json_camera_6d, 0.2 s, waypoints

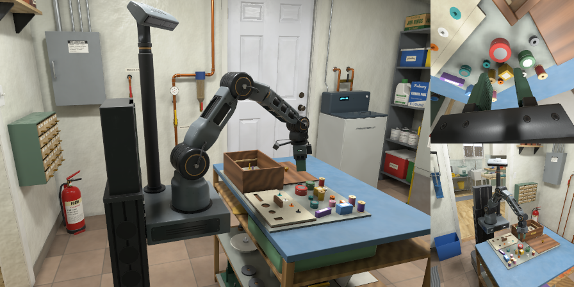R 369 99 1253, 14 96 23, 26 -26 93, 37. Base. Camera 561, -1 -96 -26
{"arm": {"position": [0.369, 0.099, 1.253], "rotation": [-0.954, 0.074, 0.289, 0.262, -0.258, 0.930], "gripper": 0.037}, "base": [0.000, 0.000, 0.000]}

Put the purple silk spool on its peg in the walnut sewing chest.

{"arm": {"position": [0.408, 0.117, 1.222], "rotation": [-0.963, 0.083, 0.257, 0.228, -0.260, 0.938], "gripper": 0.037}, "base": [0.000, 0.000, 0.000]}
